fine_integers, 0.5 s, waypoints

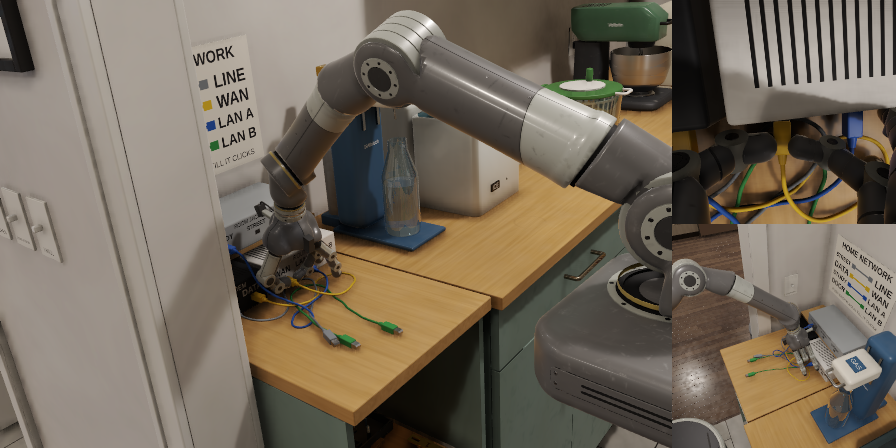R 794 8 24, 26 -10 -96, -8 -99 8, 9, tips 0 -18 157, 30 95 177, 0 14 160, -30 94 176. Base. Camera -203 773 662, 68 -62 -38, -70 -71 -10
79405,832,2375,30238,-1068,4032,866,0,-1839,15746,3034,9468,17664,0,1357,16000,-3034,9429,17610,0,0,0

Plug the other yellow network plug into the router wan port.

79311,877,2396,30212,-1046,4036,410,0,-1943,15755,3034,11889,16148,0,1557,15903,-3034,11981,16094,3,0,-2
